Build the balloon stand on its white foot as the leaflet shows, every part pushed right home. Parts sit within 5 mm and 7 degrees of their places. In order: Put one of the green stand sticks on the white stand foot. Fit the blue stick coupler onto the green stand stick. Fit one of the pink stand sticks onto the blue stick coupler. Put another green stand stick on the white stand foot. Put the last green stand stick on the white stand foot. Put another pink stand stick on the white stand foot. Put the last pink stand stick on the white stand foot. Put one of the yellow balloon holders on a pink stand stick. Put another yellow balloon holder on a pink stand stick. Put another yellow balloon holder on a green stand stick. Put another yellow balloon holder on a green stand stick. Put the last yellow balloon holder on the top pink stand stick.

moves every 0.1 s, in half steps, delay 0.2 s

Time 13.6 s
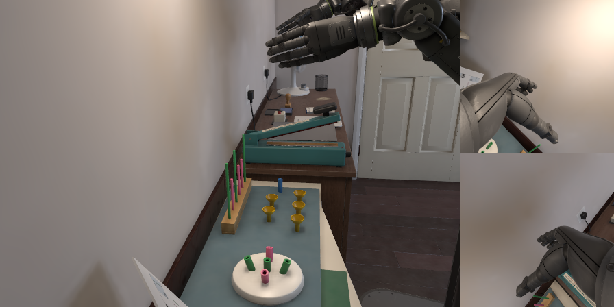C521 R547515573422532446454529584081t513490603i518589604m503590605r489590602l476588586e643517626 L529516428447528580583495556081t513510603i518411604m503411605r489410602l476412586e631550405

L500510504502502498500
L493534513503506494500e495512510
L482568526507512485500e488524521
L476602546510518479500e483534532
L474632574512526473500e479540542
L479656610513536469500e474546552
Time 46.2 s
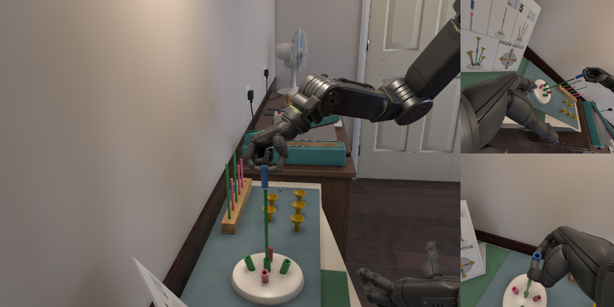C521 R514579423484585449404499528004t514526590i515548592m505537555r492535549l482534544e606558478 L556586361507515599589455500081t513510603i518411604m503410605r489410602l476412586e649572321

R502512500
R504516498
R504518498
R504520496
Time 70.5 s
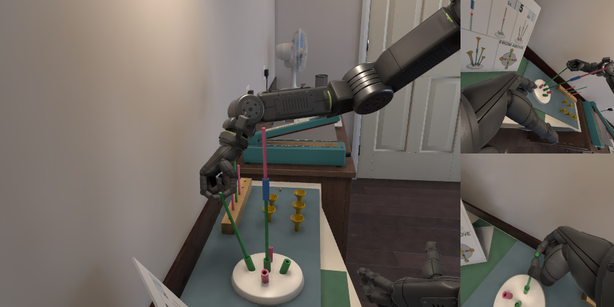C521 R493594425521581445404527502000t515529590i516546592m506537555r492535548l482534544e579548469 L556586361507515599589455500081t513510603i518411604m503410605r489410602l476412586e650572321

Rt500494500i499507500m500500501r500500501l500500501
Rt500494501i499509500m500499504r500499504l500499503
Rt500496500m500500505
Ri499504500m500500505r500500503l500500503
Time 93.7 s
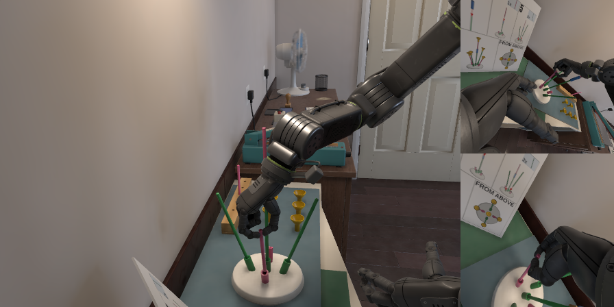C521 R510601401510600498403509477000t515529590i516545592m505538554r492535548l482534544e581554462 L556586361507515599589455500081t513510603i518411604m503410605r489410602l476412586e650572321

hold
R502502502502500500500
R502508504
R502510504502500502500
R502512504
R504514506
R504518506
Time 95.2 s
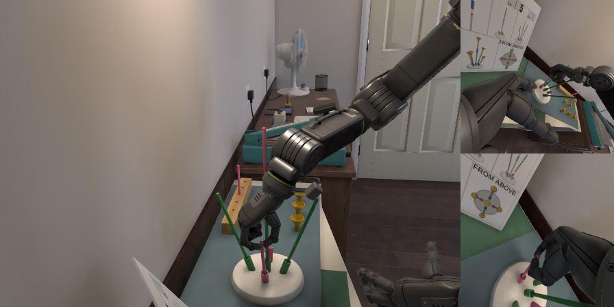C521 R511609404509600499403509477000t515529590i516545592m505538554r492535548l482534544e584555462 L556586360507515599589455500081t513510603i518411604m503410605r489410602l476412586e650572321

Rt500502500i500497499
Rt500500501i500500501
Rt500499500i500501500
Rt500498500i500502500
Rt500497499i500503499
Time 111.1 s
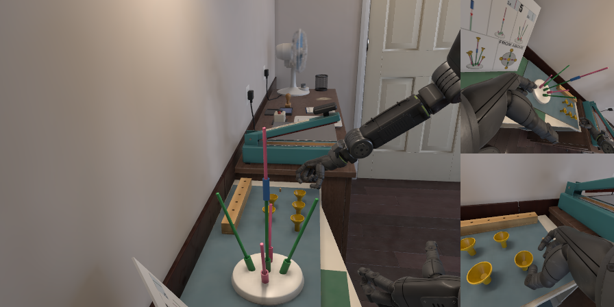C521 R552631511453581464439500579019t513517590i514562592m506537562r491534555l482534549e643549491 L556586361507515599589455500081t513510603i518411604m503410605r489410602l476412586e649572321

hold
hold
hold
R489508489
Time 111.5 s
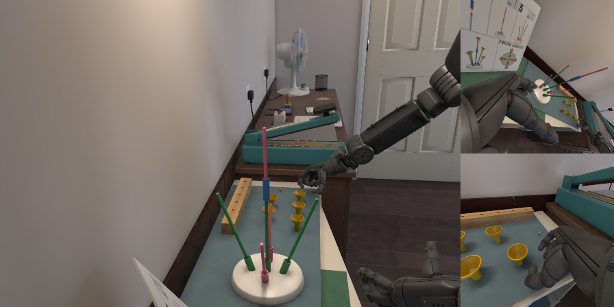C521 R553634512452581465441500581019t513517590i514562592m506537562r491534555l482534549e641551490 L556586361507515599589455500081t513510603i518411604m503410605r489410602l476412586e649572321

R478518480
R472524476
R472522478
R476518480
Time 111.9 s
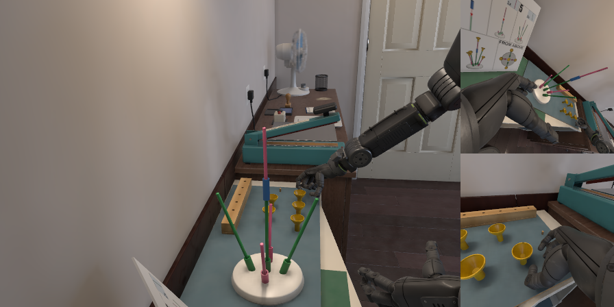C521 R551637510453581465441500581019t513517590i514562592m506537562r491534555l482534549e640553488 L556586361507515599589455500081t513510603i518411604m503410605r489410602l476412586e649572321

R481514484
R489508491
hold
hold
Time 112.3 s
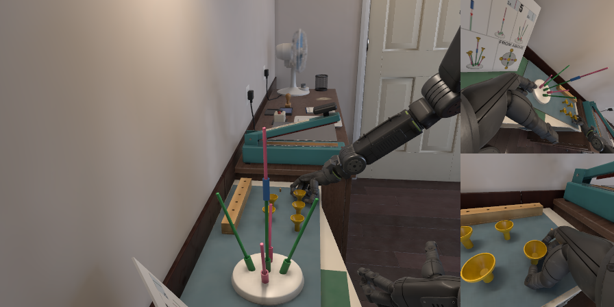C521 R546640507453581465441500581019t513517590i514562592m506537562r491534555l482534549e635557485 L556586361507515599589455500081t513510603i518411604m503410605r489410602l476412586e649572321

R502498498
hold
Rt501502500i500497500l501499501
Rt501505500i500495500
Ri500495500
Ri500495500
Ri501495500
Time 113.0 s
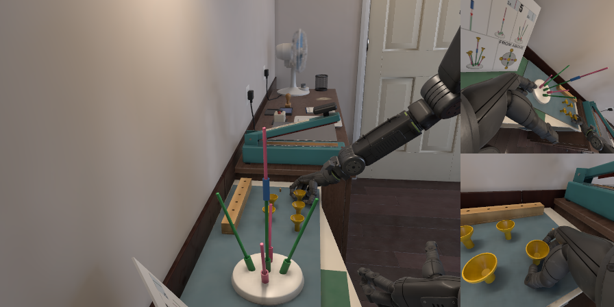C521 R546640507453581465441500581016t514519590i514559592m506537562r491533555l482533550e634557484 L556586361507515599589455500081t513510603i518411604m503410605r489410602l476412586e649572321

Rt500501500i501495500
Rt500502500i501495500
Rt500503500i500495500
Rt500504500i500495500
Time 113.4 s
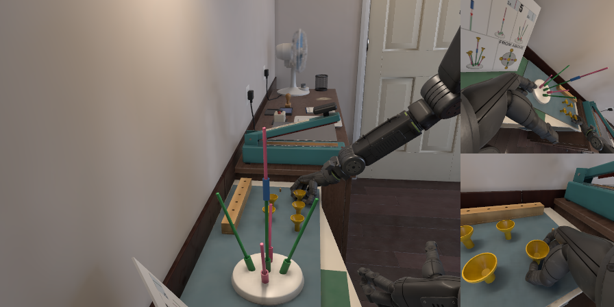C521 R546640507453581465441500581010t514523590i515553592m506537562r491533556l482533550e634557484 L556586361507515599589455500081t513510603i518411604m503410605r489410602l476412586e649572321

Rt500504500i500495500
Rt500499500i500499500
Rt500502499i500497498m500500499r500500499
Rt501503498i501496497m500500497r500500497l500500498
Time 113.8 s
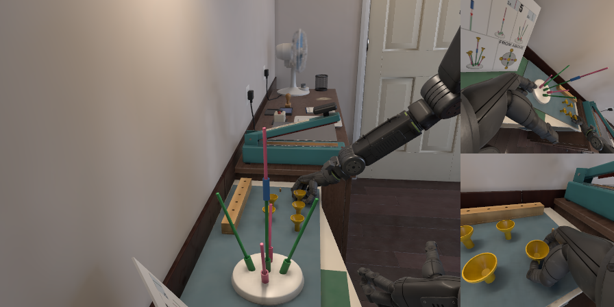C521 R546640507453581465441500581005t514525591i515548592m506537562r491533556l482533550e634557484 L556586361507515599589455500081t513510603i518411604m503410605r489410602l476412586e649572321

hold
R502496498t501505498i501496498m500500497
R502480500m500500497r500500498l501500498
R502464500t500504499r500500498
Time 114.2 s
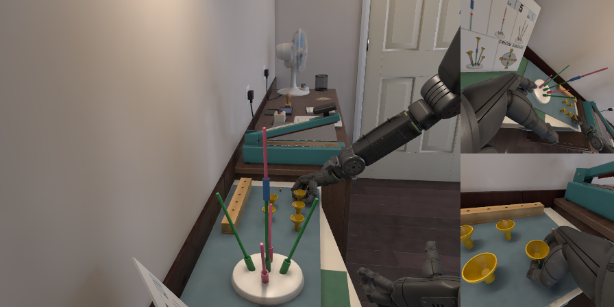C521 R546640507453581465441500581004t515526590i515547591m506537560r491533553l482533548e634557484 L556586361507515599589455500081t513510603i518411604m503410605r489410602l476412586e649572321

R502454500m500500497r500500498l501500498
R502456498
R502470498m500500498r500501498l500500498
R500484498
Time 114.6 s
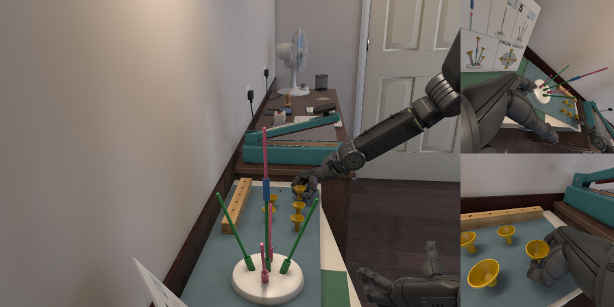C521 R546636507453581465441500581004t515526590i516548591m506537557r492533551l483533546e638556485 L556586361507515599589455500081t513510603i518411604m503410605r489410602l476412586e649572321

hold
hold
hold
hold
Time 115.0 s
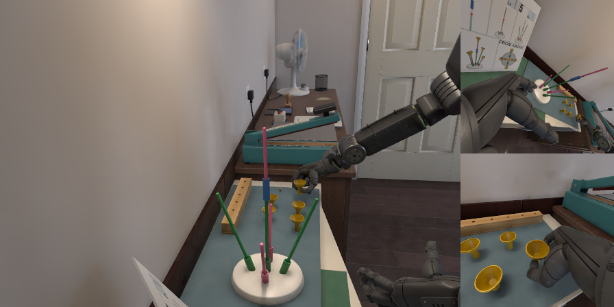C521 R546632507453581465441500581004t515526590i516548591m506537555r492534549l482533544e640555485 L556586361507515599589455500081t513510603i518411604m503410605r489410602l476412586e649572321

Rr500501499l500501500
R503492490500498500500
R508480473498494500500
R510466451496488500500
R515452433492480501500
R515442418490476501500
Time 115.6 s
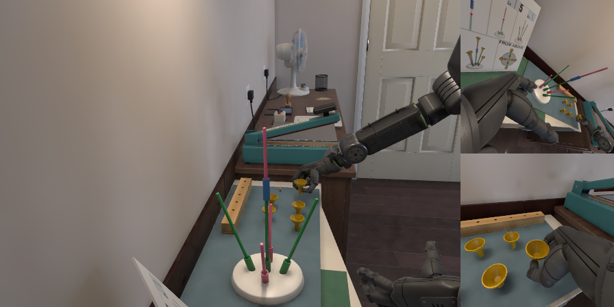C521 R547630504454581464439501579004t515526590i516548591m506537555r492535549l482534544e641555485 L556586361507515599589455500081t513510603i518411604m503410605r489410602l476412586e649572321

R517434408490474501500e535454535
R516430402490472503500e531456532
R516430400490472503500e527458530
R516430400490472503500
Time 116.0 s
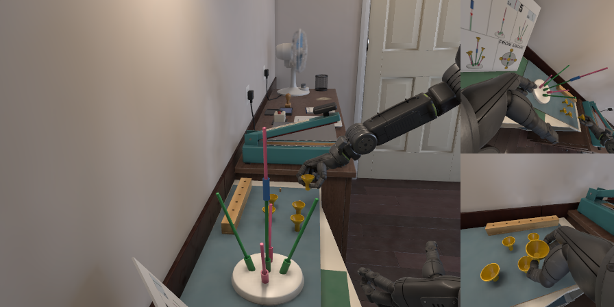C521 R549618487460578452427504568004t515526590i516548591m506537555r492535549l482534544e650548490 L556586361507515599589455500081t513510603i518411604m503410605r489410602l476412586e649572321

R514428399490474503500
R510428399492476503500
R508428399492476505500
R504430397494478504500
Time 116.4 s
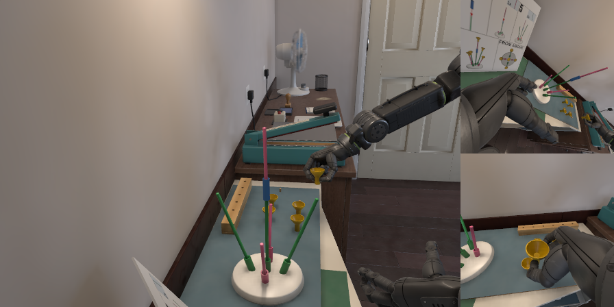C521 R552607471466576444418506557004t515526590i516548591m506537555r492535549l482534544e654544492 L556586361507515599589455500081t513510603i518411604m503410605r489410602l476412586e649573321

R502430398494478504500
R497430396496480504500
R495432396500482504500
R489436395502486504500e474540472
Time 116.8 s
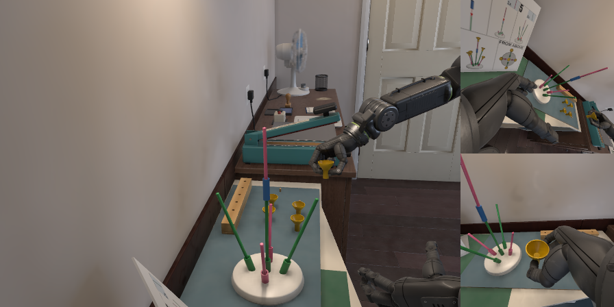C521 R552594453472573438411505546004t515526590i516548591m506537555r492535549l482534544e655543492 L556586361507515599589455500081t513510603i518411604m503410605r489410602l476412586e649573321

R481440393504490504500e461554463
R471448392508494503500e445568446
R461456393512498503500e430580426
R449468396516504503500e416584405
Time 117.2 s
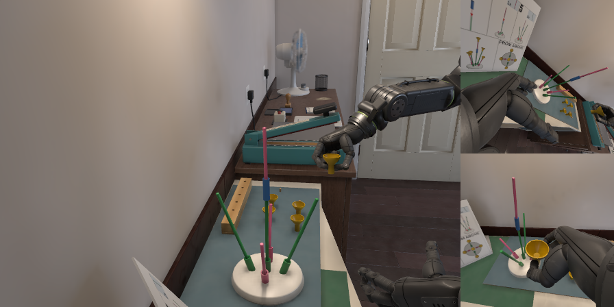C521 R550583434476574437408503539004t515526590i516547591m506537555r492535549l482534544e651550487 L556586361507515599589455500081t513510603i518411604m503410605r489410602l476412586e649572321

R437484399522512502500e406580385
R428502408526518502500
R421520418528522500500
R418534433530526500500
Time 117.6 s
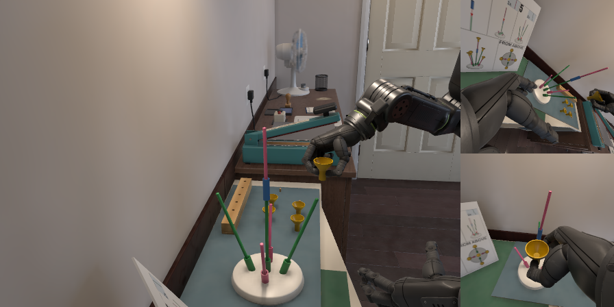C521 R540579415472581448410497543004t515526590i516547591m506537555r492535549l482534544e636565471 L556586361507515599589455500081t513510603i518411604m503410605r489410602l476412586e649572321

R417546445530528500500
R420556454530530498500e423506398
R421562462530530498500e424496410
R429562472526526498500
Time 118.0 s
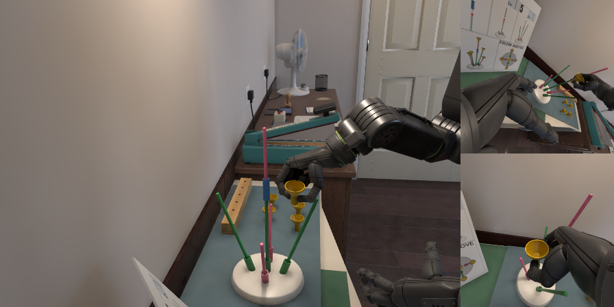C521 R522587403466589471419487557004t515526590i516547591m506537555r492535549l482534544e617573443 L556586360507515599589455500081t513510603i518411604m503410605r489410602l476412586e649572321

R444558483520520498500
R465550495514514499500
R484544503508508499500
R497532508
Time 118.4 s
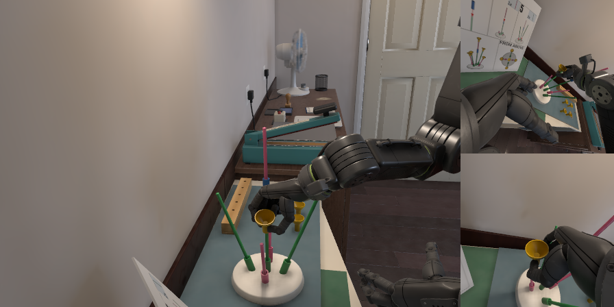C521 R511597399464593488427480565004t515526590i516547591m506537555r492535549l482534544e608571433 L556587360507515599589455500081t513510603i518411604m503410605r489410602l476412586e649573321

R501518508500502500500
hold
hold
hold
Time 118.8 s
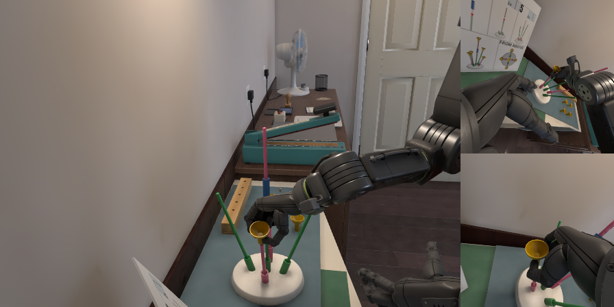C521 R510602400464593491429479567004t515526590i516547591m506537555r492535549l482534544e606571431 L556586360507515599589455500081t513510603i518411604m503410605r489410602l476412586e650572321

hold
hold
hold
R502500504
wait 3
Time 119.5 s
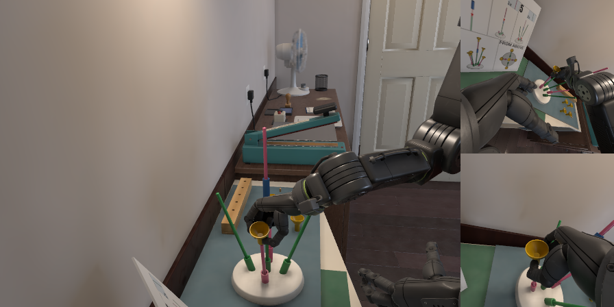C521 R510602401464593491429479567004t515526590i516547591m506537555r492535549l482534544e606571431 L556586360507515599589455500081t513510603i518411604m503410605r489410602l476412586e649572321

R502502502498500502500
R504504504498498504500
R504508506498498504500
R504508506
R502510506
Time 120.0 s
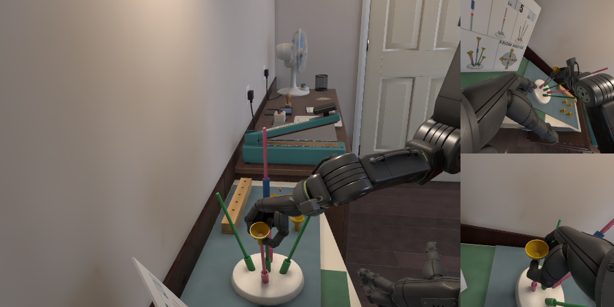C521 R510603401463592490428478566004t515526590i516547591m506537555r492535549l482534544e607571432 L556586360507515599589455500081t513510603i518411604m503410605r489410602l476412586e649572321

R502512506
R503514508498500500500
R503516512496500500500
R503516514494502500500
